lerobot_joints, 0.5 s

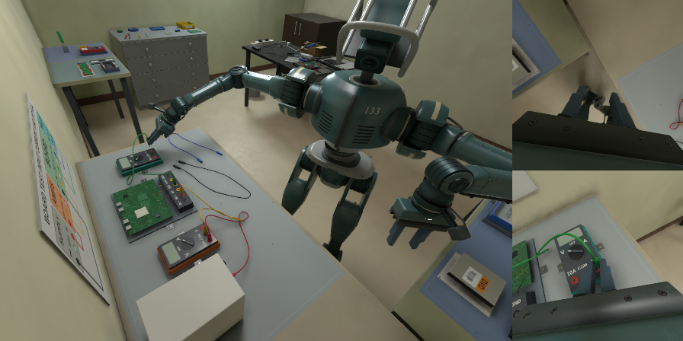R joints 110 108 -123 87 -119 35 -146, 365 -732 82, 56 -43 -71, -61 -79 0, 10. L joints 102 64 -89 124 -86 95 -96, 386 261 202, 10 4 -99, 42 -91 1, 46. Torso joints 366. Base. Camera 881 98 709, -66 -36 -66, -53 84 6
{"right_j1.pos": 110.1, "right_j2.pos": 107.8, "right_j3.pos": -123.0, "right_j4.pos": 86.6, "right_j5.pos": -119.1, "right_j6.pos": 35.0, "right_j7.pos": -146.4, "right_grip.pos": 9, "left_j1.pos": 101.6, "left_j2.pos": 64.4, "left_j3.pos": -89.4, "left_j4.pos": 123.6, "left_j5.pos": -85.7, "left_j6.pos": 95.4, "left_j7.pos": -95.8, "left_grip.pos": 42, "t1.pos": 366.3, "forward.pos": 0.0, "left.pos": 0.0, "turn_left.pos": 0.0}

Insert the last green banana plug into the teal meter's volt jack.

{"right_j1.pos": 109.8, "right_j2.pos": 106.8, "right_j3.pos": -125.5, "right_j4.pos": 87.2, "right_j5.pos": -122.1, "right_j6.pos": 33.2, "right_j7.pos": -141.8, "right_grip.pos": 0, "left_j1.pos": 101.6, "left_j2.pos": 64.4, "left_j3.pos": -89.4, "left_j4.pos": 123.6, "left_j5.pos": -85.7, "left_j6.pos": 95.4, "left_j7.pos": -95.8, "left_grip.pos": 42, "t1.pos": 366.3, "forward.pos": 0.0, "left.pos": 0.0, "turn_left.pos": 0.0}
